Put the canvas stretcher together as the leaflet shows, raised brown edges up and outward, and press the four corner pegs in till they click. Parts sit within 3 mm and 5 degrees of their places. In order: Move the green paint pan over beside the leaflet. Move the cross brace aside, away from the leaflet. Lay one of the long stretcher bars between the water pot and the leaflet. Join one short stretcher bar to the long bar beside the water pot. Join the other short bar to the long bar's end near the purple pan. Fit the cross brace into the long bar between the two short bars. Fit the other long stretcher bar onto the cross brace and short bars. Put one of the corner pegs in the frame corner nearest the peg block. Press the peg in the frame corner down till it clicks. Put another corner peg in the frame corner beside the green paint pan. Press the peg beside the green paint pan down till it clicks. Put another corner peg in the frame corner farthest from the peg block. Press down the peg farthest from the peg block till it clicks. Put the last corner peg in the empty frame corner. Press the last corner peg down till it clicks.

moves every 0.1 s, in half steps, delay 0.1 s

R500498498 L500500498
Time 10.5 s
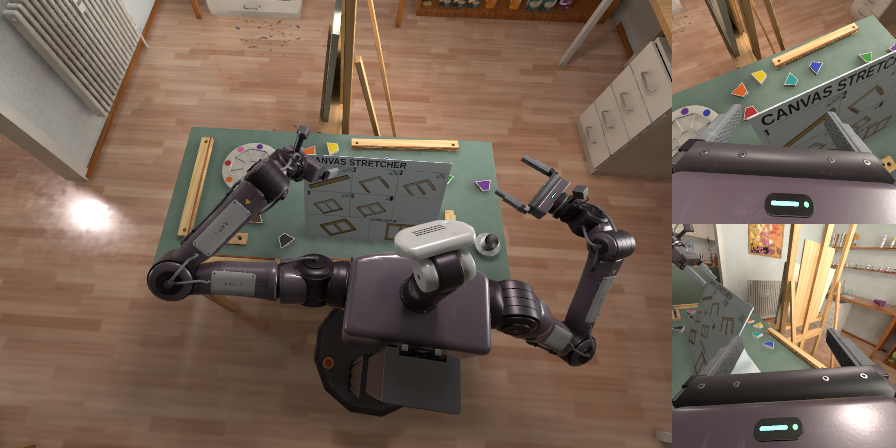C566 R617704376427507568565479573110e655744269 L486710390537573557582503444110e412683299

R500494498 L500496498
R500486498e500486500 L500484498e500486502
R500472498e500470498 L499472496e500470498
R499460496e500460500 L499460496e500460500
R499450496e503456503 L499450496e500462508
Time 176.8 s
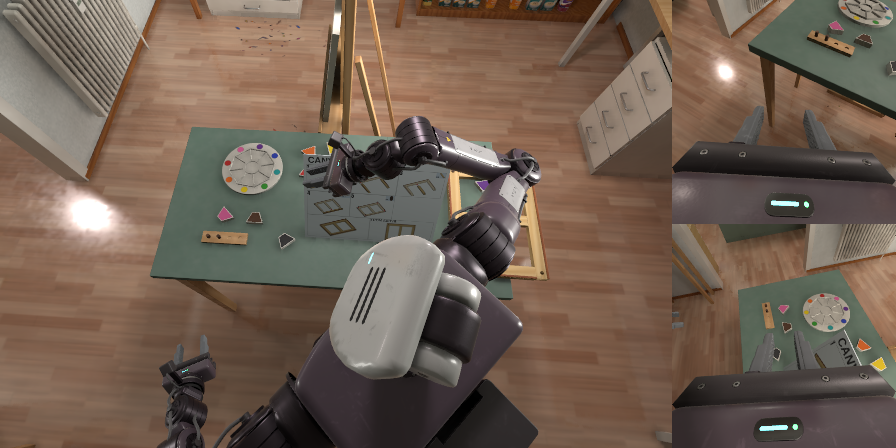C566 R479684360423561517522499598026e601672356 L403745270470561573592500538052e420641175

R406520471500496502500
R398528471500496502500
R400532470500496502500
R404536474
R407542477500498502500
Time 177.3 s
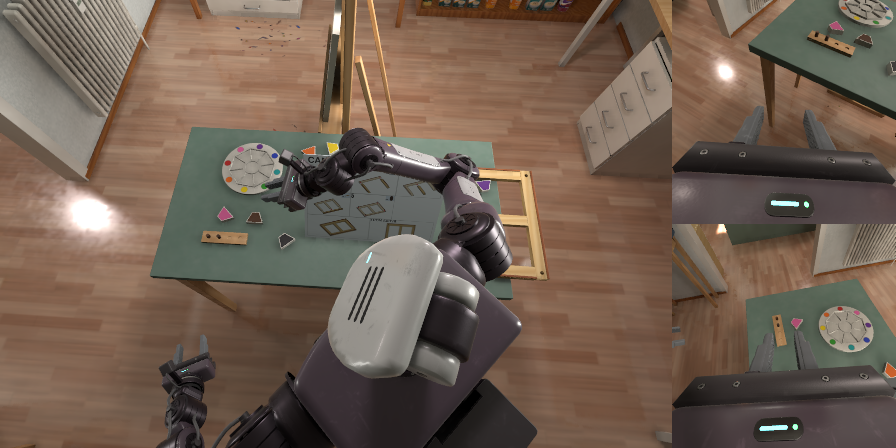C566 R452691353422560515518500598026e572684362 L402745270470561573592500538052e421641175

R410550481
R413558486500498502500
R418564491
R425570494498498502500
R430576497
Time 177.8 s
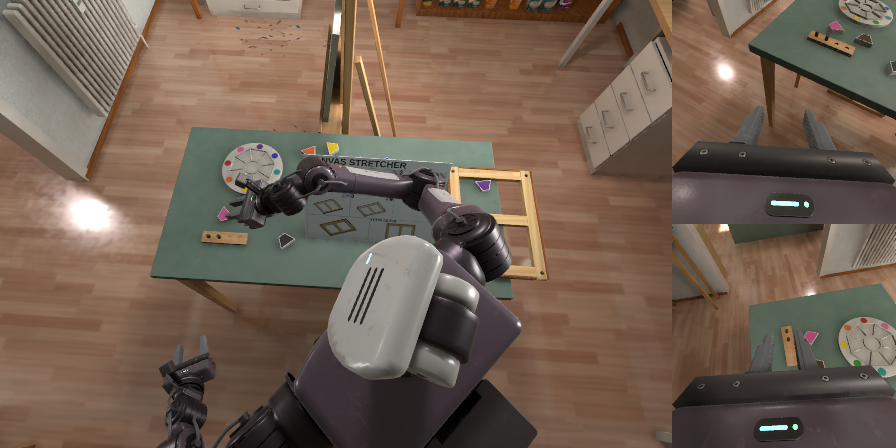C566 R427707349421560514516499599026e554692357 L403745270470561573592500538052e421641175

R434584500
R444590504500500502500
R451592509e464514475
R456596514e464514473
R465598516500498502500e464512473
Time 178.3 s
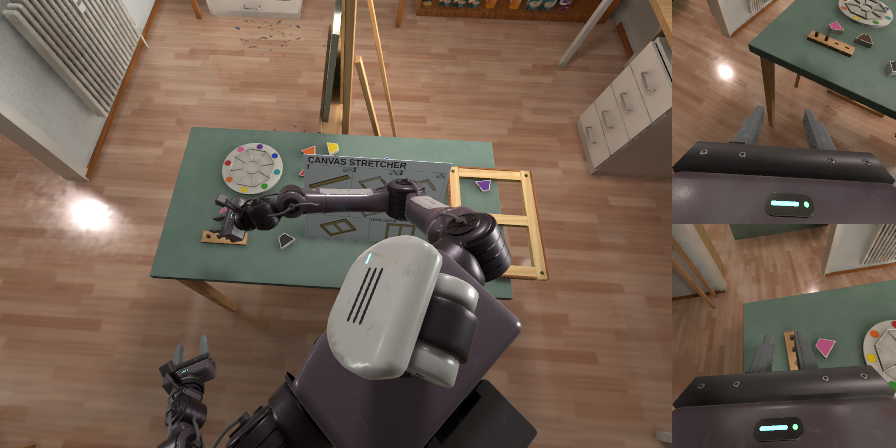C566 R409731349421560513515499599026e543696351 L403745270470561573592500538052e421641175

R471596518
R479590517
R487574515498502502500
R495554513
R500528508
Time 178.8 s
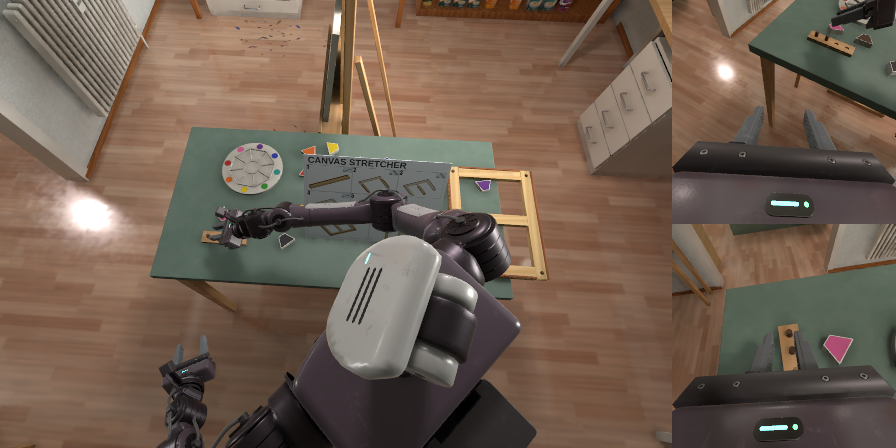C566 R402755353420559512515500599026e533698345 L403745270470561573592500538052e421641175

hold
hold
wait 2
R504498501
R507498503
R507498503
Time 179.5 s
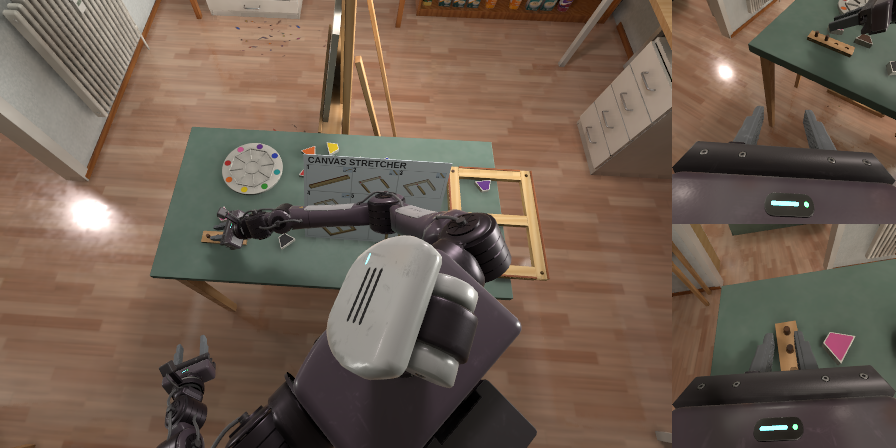C566 R401757353420559512515500599026e532698343 L403745270470561573592500538052e421641175

hold
hold
R495518505
R490538510500500502500
R491540508
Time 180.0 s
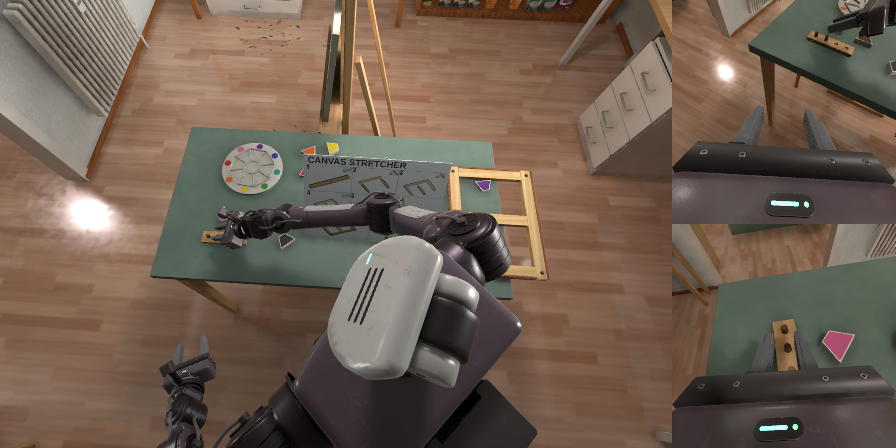C566 R401760355420559512515500599026e531698343 L403745270470561573592500538052e421641175

R497532503
R502516500
hold
hold
R504498499500500500474
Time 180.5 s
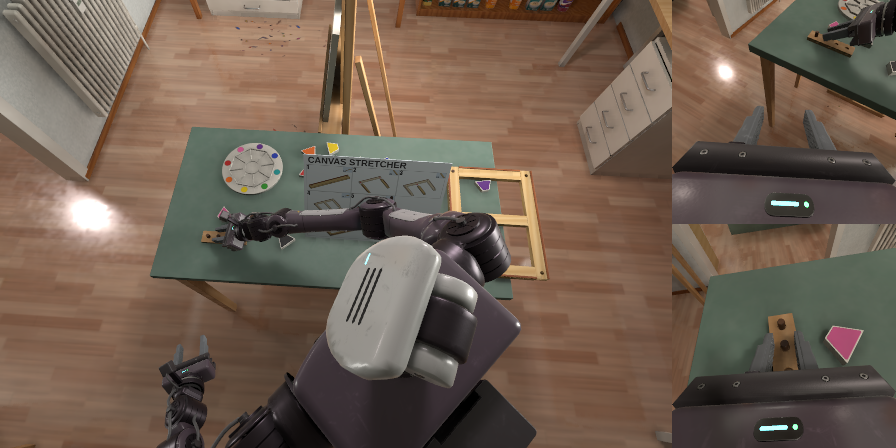C566 R400766355420559512515500599026e527698340 L403745270470561573592500538052e421641175

hold
hold
hold
hold
hold
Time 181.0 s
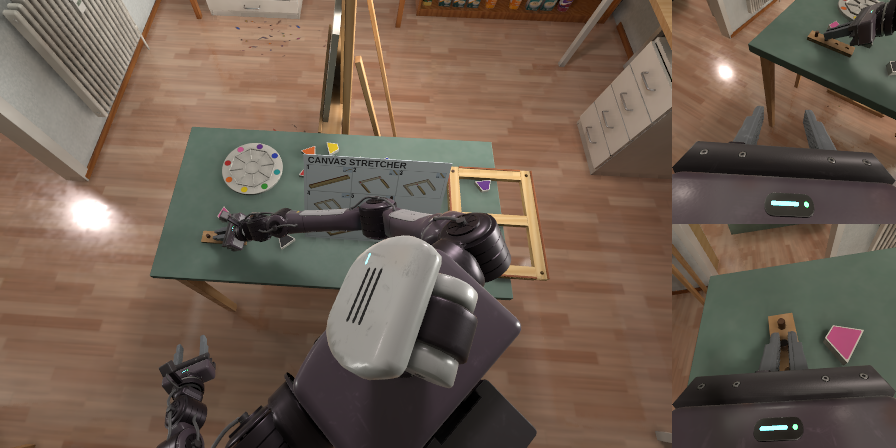C566 R400766355420559512515500599010e527698340 L403745270470561573592500538052e421641175

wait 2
R502488500 L514494519500502500460
R504474499 L527492541498506500460
R506458501 L538492563498508498460
R515446501500502500500 L545492576498510498500
R542444503 L549494584498512500500
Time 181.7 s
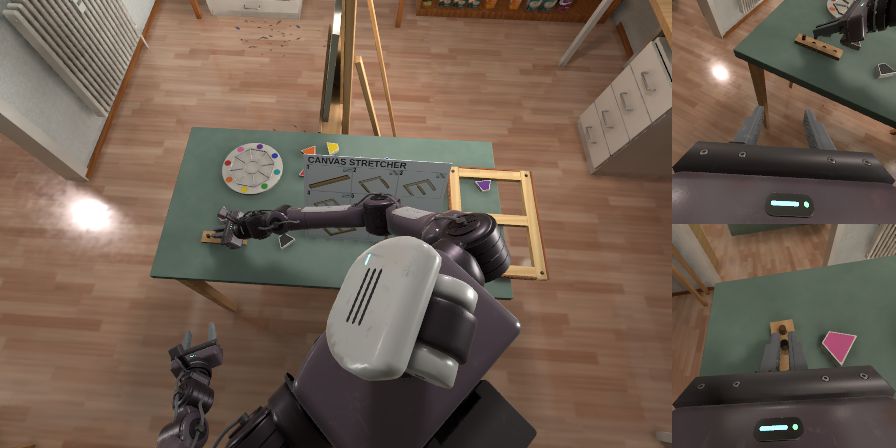C566 R400760355420559513515500599010e529697342 L408744280474562574594500534051e420645175

R575446504500504498500e580510532 L549498586498512500460
R593450506498504498500 L549500584498510498471
R600452507500504498500 L547504576498510498500
R600456507500504498500 L537504559498508500500
R599460505500506498500 L525504542498506500500
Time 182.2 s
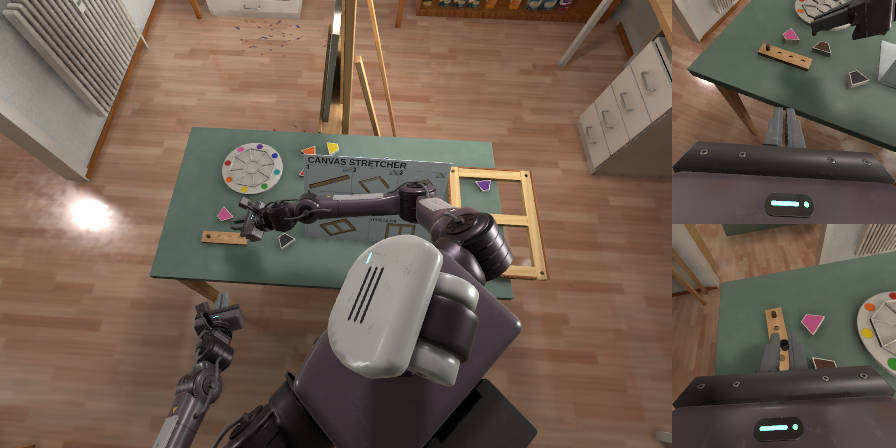C566 R422746357422560516519500598010e551698351 L421744303482564575597500524000e419665182

R601462505500506498500 L512502520
R604462506500504498500 L505500505
R604464506498504498500
R604468506497506497500
R604470508499506496500
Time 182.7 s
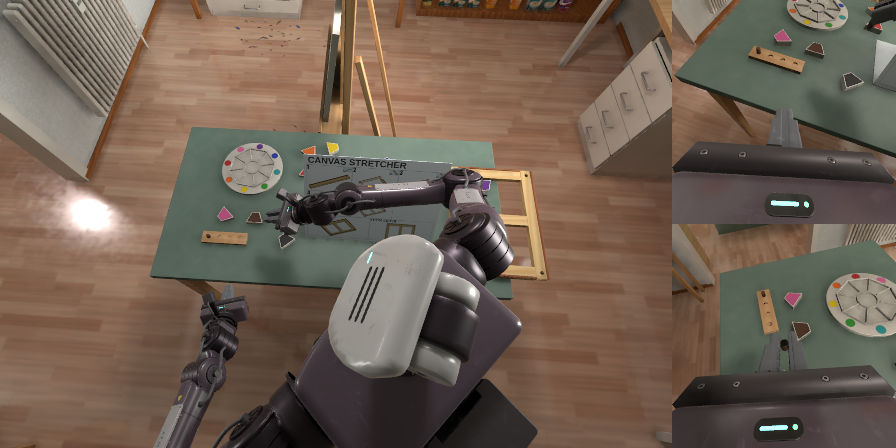C566 R450735358424562519524500597010e578691356 L423745307483564575598500522000e419670185

R604472508500506498500
R602474507500506498500
R595478506500504498500
R577484504500502498500
R554488503500502498500
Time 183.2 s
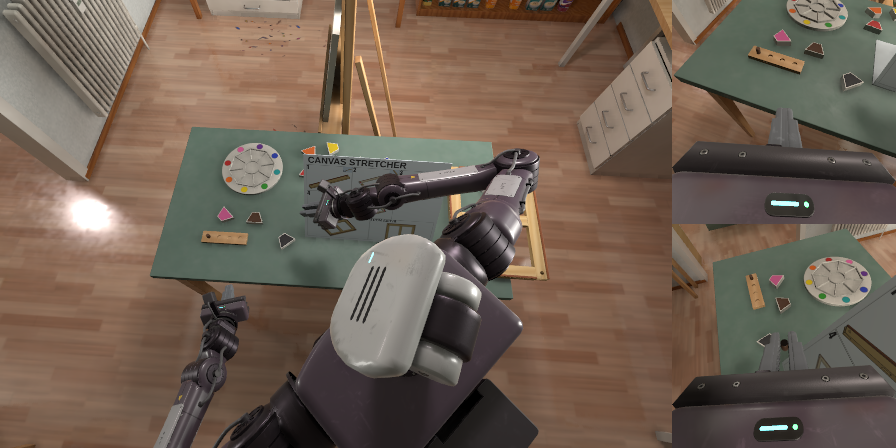C566 R477728360426564522529500596010e602671356 L423745307483564575598500522000e419670185

R529492502
hold
hold
hold
hold
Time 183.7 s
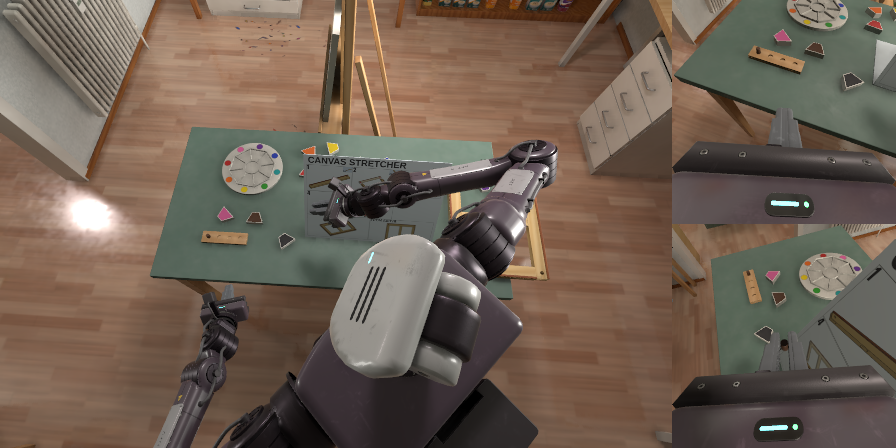C566 R482727361427564523529500596010e607662356 L423745307483564575598500522000e419671185

hold
R502500498
L501500496
R502500498
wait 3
B498498499
B494494495
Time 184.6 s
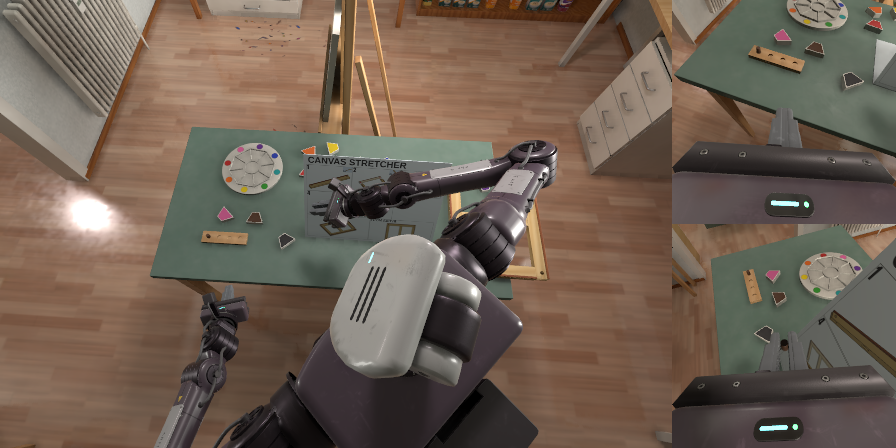C566 R482727361427564523529500596010e607663356 L423745307483564575598500522000e419670185

B487487489
B479480483
R512498499 B472474478
L510494500 B467469474
B462465470
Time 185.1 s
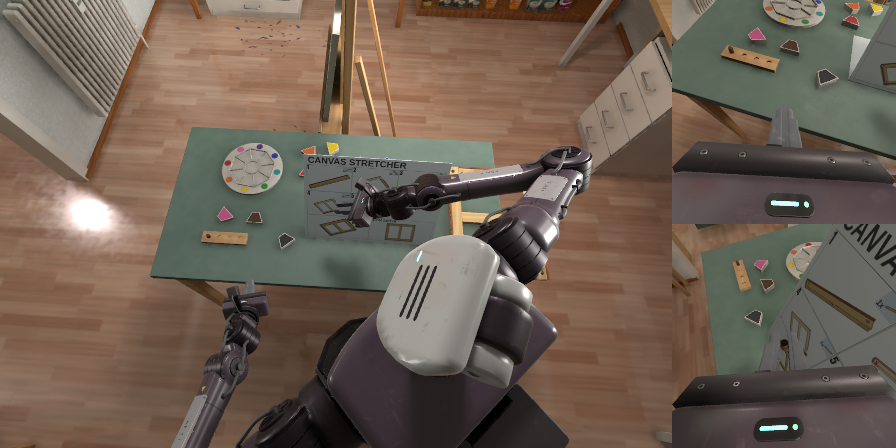C566 R503727362428564527535500594010e624662351 L441745312488564575599500516000e428670189

B457461467
B454458464
B452456462
B451455461
B450455461
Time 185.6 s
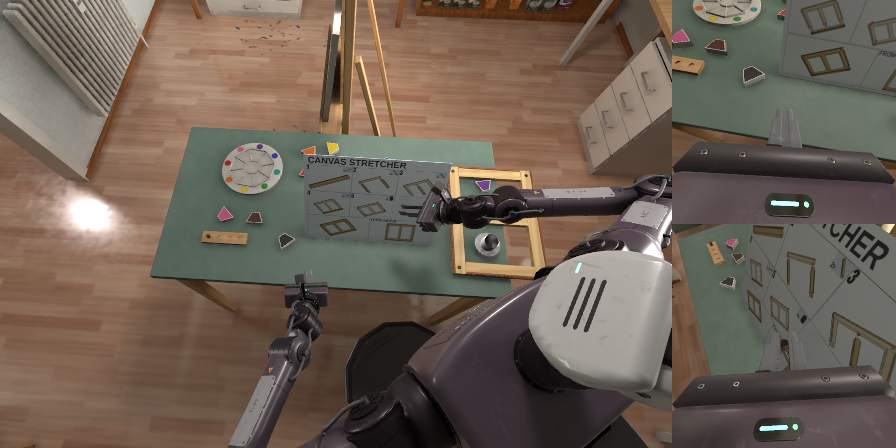C566 R552727361433564536547500588010e669662334 L484745319498564576600500503000e453670199

B451456462
B453457463
B456460466
B460463469
B465468472
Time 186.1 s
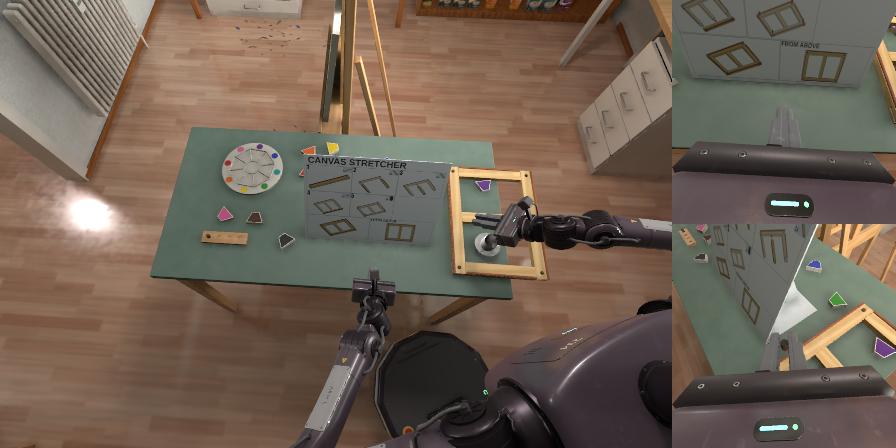C566 R603727352438564545559500581010e715662309 L529745320508564576599500489000e483670206

B471473477
B477478482
B483484487
B490491492
B498495496
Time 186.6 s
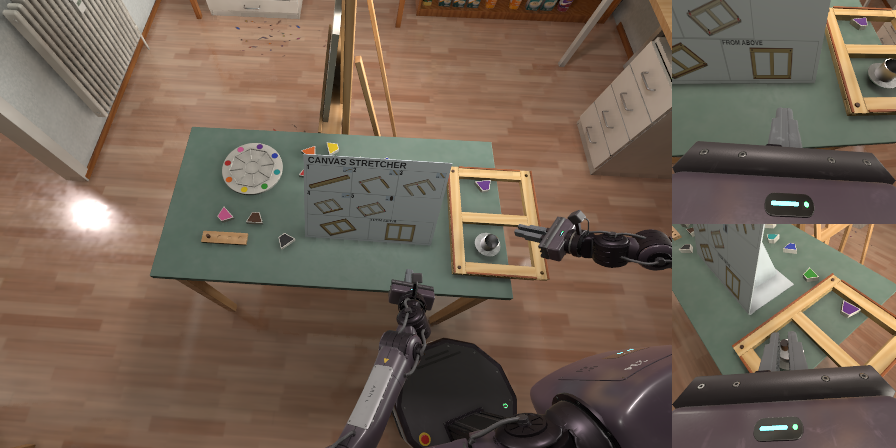C566 R628727345442564550565500576010e739663291 L553745318514564575598500482000e500670209

B505489496
B511476491
B517462486
B520454483
B520452482
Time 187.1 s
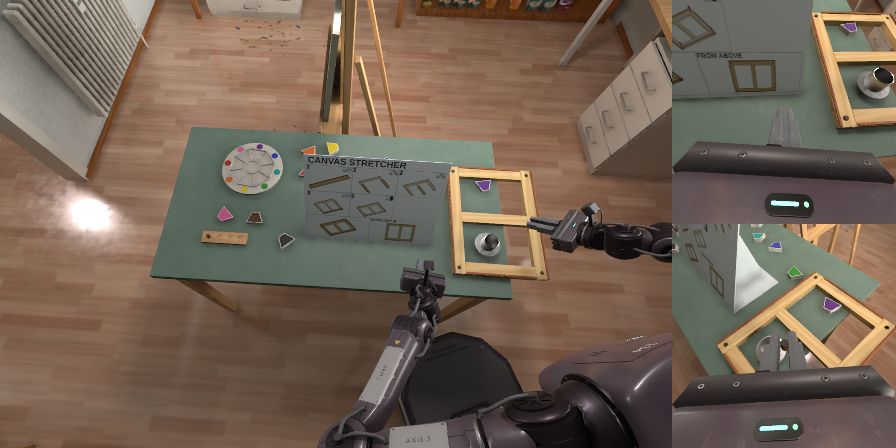C566 R640727353444564552568499574010e750663294 L564745330517564575598500478000e508671219

B517457484
B513469488
B507485494
L487500488502500498500
hold
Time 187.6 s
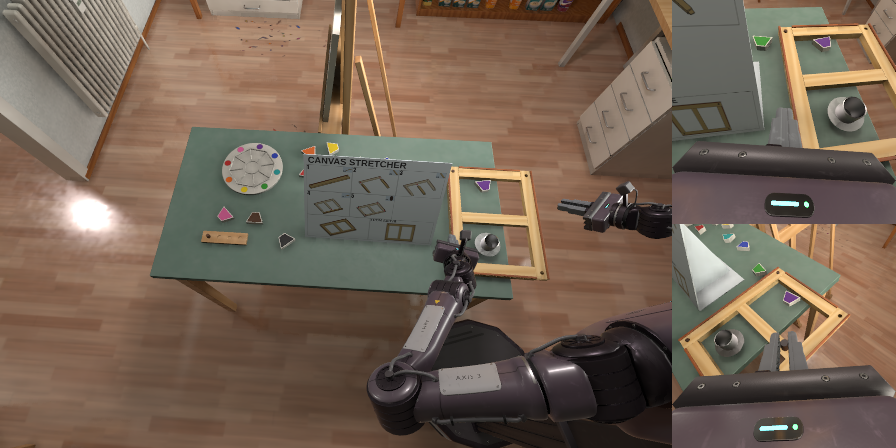C566 R663728365446564554571500571010e770663302 L586745345520565574596500474000e524670239

hold
hold
hold
hold
hold
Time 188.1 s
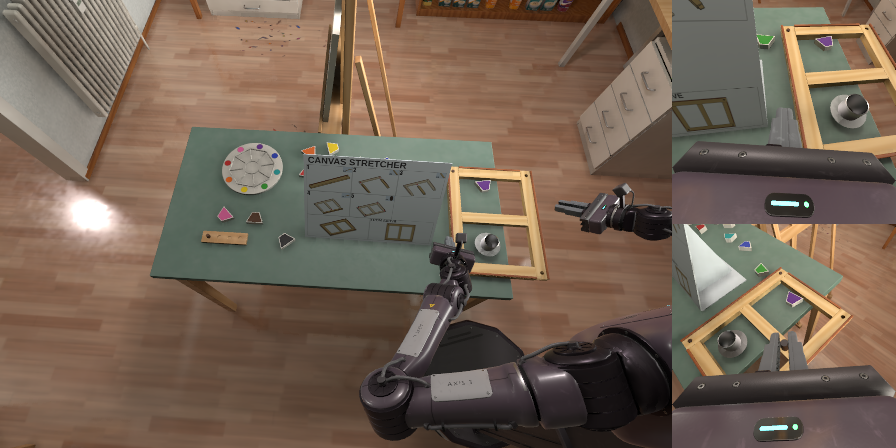C566 R661728365446564554571500571010e769663302 L584745344520564574597500474000e523670239

hold
hold
R500500500 L500500502
R503508522500496500500 L511500522500494500500
R506518548502490502500 L522502546500486500500
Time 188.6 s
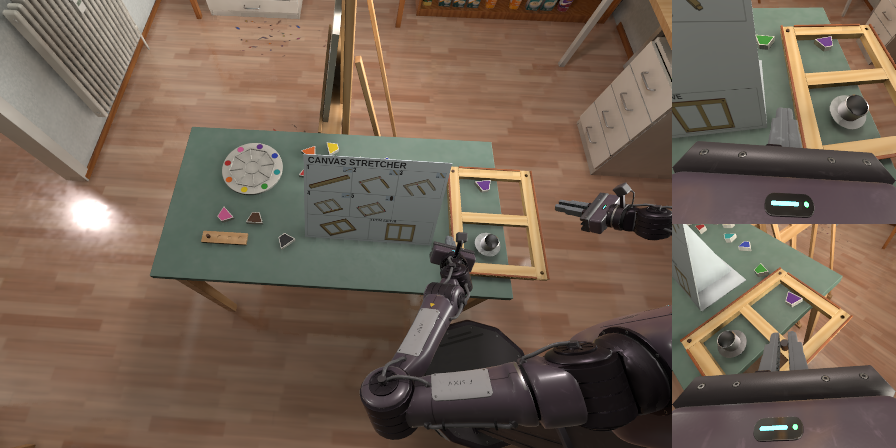C566 R661728365446564554570500571010e769663302 L584745345520564574597500475000e524671239

R507530572503484503500 L532506571500480500500
R508538586501482504500 L535510589500476500500
R510544592501482504500 L535514597500474500500
R510546592503482503500 L533516597500476500500
R509548588502482502500 L529516596500478500500
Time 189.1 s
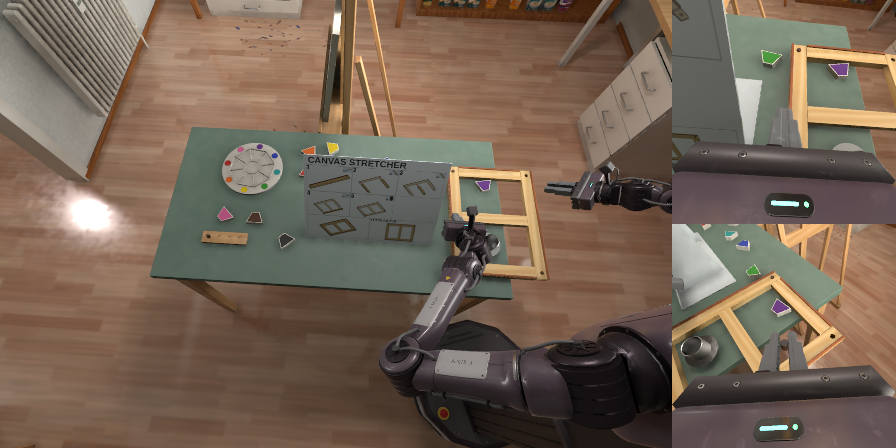C566 R663738388436562546559501581010e764672307 L593748368504564576600499495000e535690253

R509550588502482502500 L527518597500478502500
R508552584502482502500 L523522597500478502500
R509550580502484502500 L521524598500480500500
R510542563502488502500 L518524594502480500500
R507530543502492500500 L515522589502482500500
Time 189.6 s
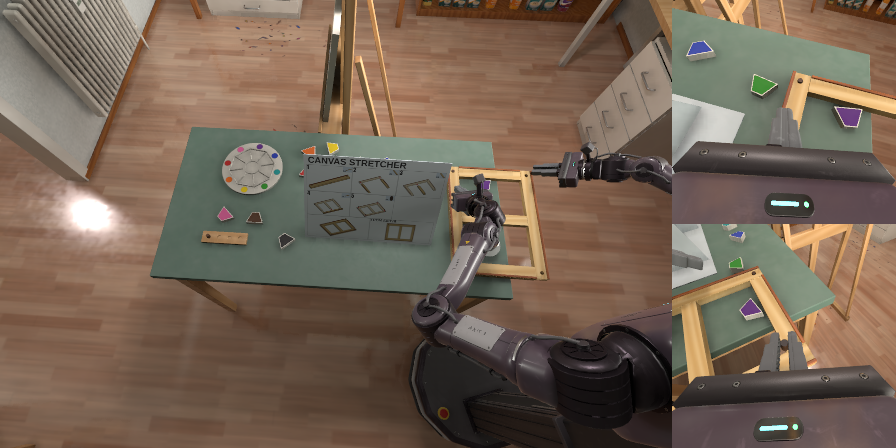C566 R665752411427559535544500590010e747682321 L600755396488565575599500515000e556701277

R504514520 L511516569500486500500
R501500504500500500500 L506512548500490500500
L501506522
hold
L495498497
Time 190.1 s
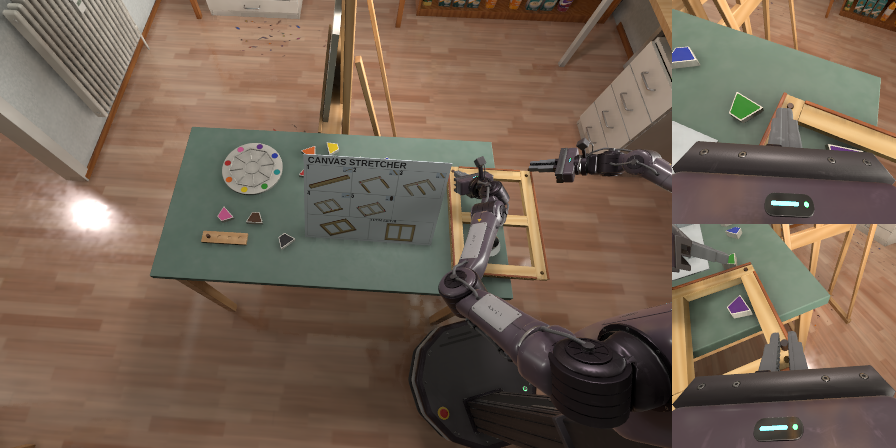C566 R666755416426559533541500591010e740682326 L603759411481565574597500525000e572699292

hold
hold
L500498498
hold
R497496497 L498496498
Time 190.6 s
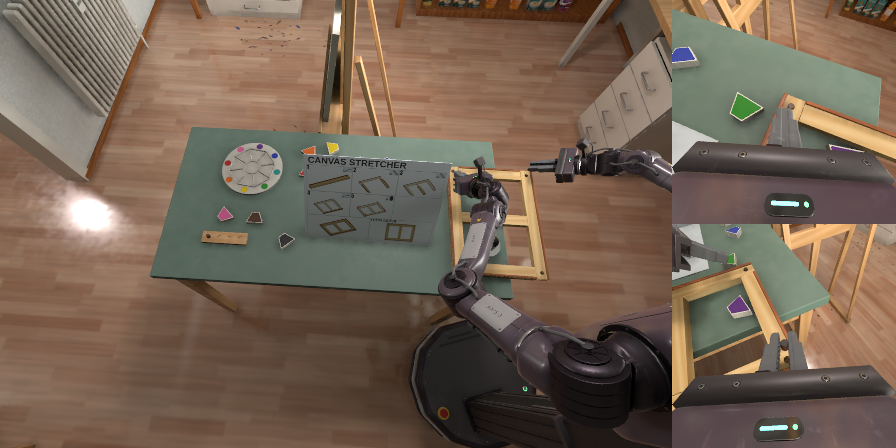C566 R666755416426559533541500591010e740682326 L603759411481565574597500525000e572699292

hold
hold
hold
L501522494502498500500
L502542491
L502540491
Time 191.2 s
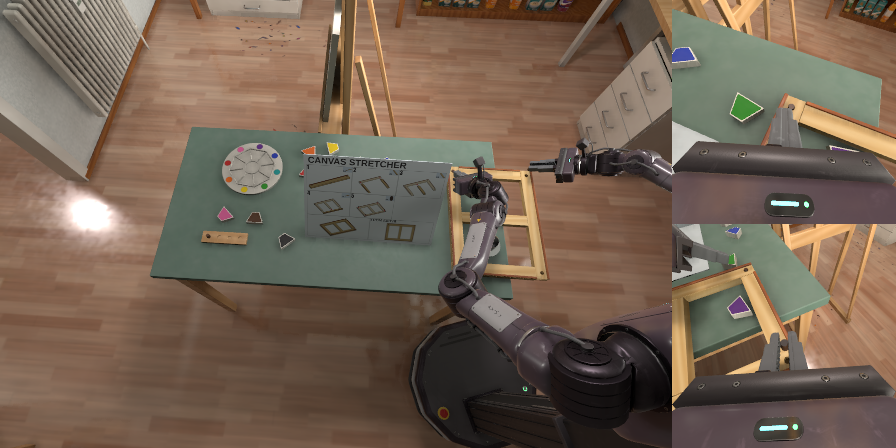C566 R666755416426559533542500591010e740682326 L603760411481564574597500525000e573699292

L501528496
L499516496
hold
hold
hold
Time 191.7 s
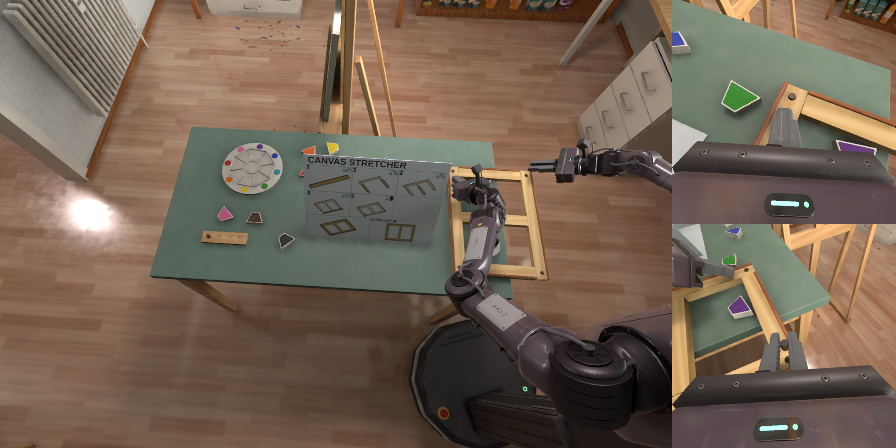C566 R666755416426559534542500591010e740682326 L604766410481563575597499525000e576700293

R505516497
R513532495500498500500
R511534496
R504526499
R498522498
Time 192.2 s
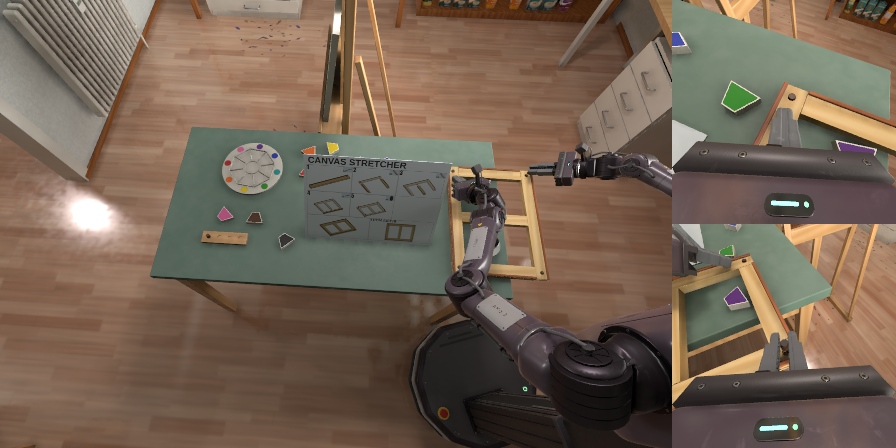C566 R668761415426559533541500591010e738684327 L604766410481563575597499525000e576700293

R500516498
R500512498
R500512498
R500508498
hold
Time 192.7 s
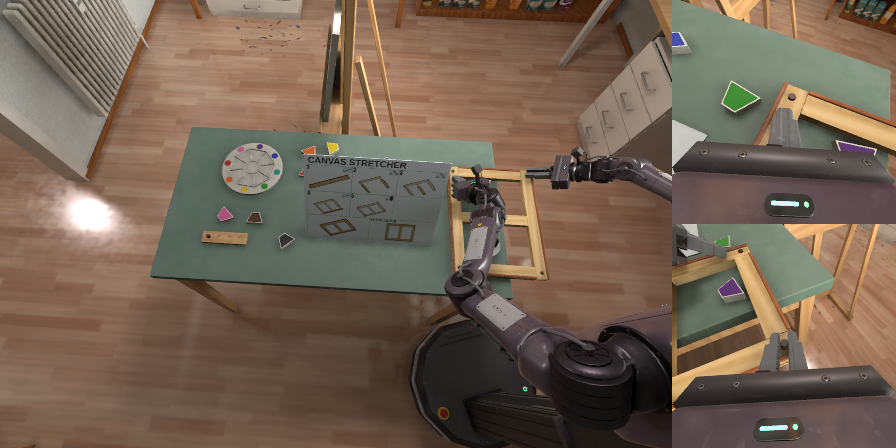C566 R668766415426558533541500591010e735685328 L603766410481563575597499525000e576700293

hold
hold
R500498498502500500510
R500498498502500500506
hold
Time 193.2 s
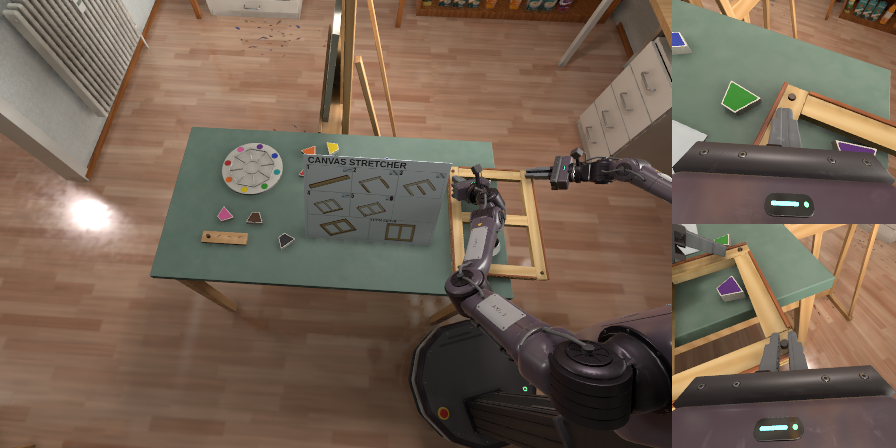C566 R668766415426558533541500591010e735686327 L603766410481563575597499525000e576700293

hold
R497492497
R495480495
R495478495
hold
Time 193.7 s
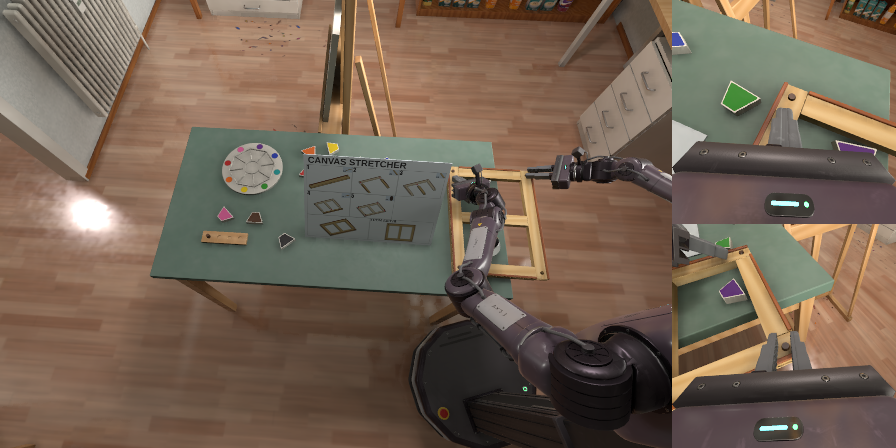C566 R668764415426558533541499591016e736685327 L604766411481563575597499525000e576700293

hold
R498498498500500500484
R498498498
hold
hold
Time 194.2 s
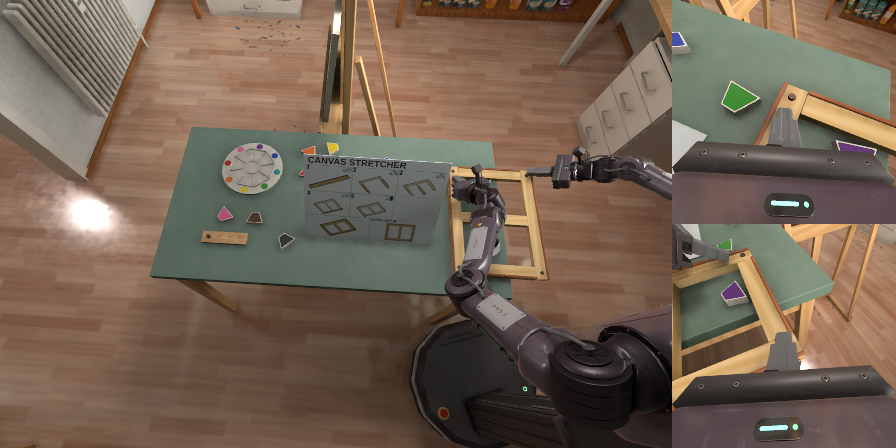C566 R668763415426558533541500591000e737685327 L604766410481563575597499525000e576700293

L496512493
R500508498 L496524491
R499516496 L494536489
R499520496 L493538487
R500522498
R502528498
R503532495
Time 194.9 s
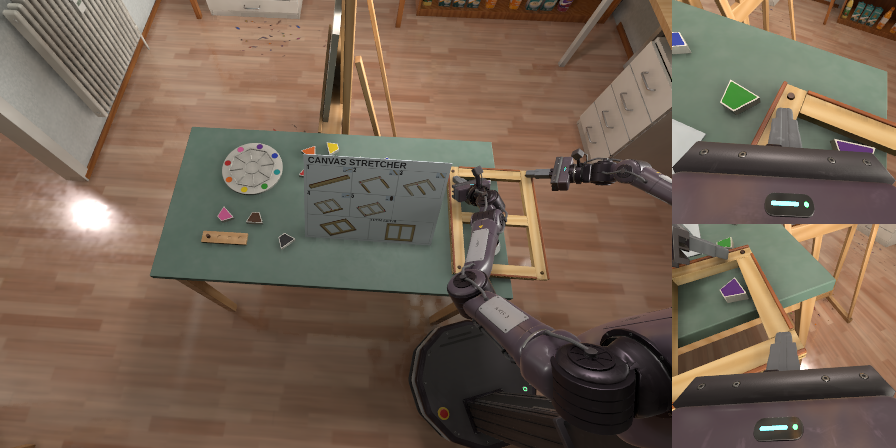C566 R668765414425557534541499591000e734686327 L604766410481561577597498525000e577700293

R505534493495500495500
R505534493
hold
hold
R503516495
R502502498
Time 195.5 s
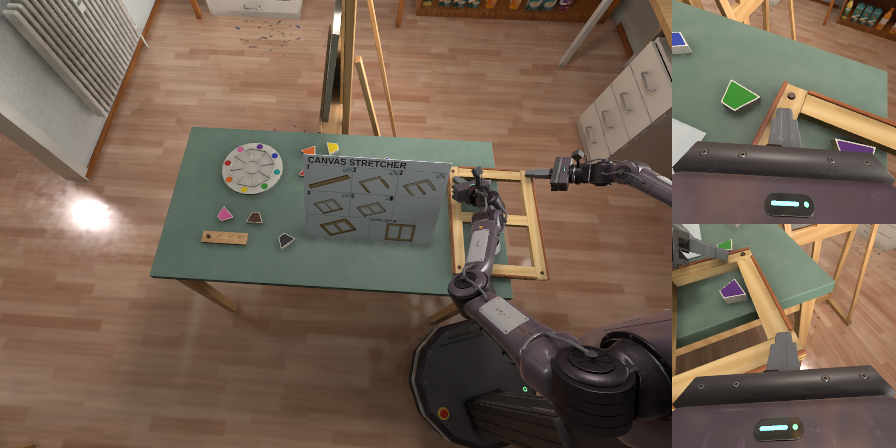C566 R667765415424556534540498591000e733686328 L604766410481561577597498525000e577700293

R498500502
hold
R498500498
hold
R498496498 L491534486
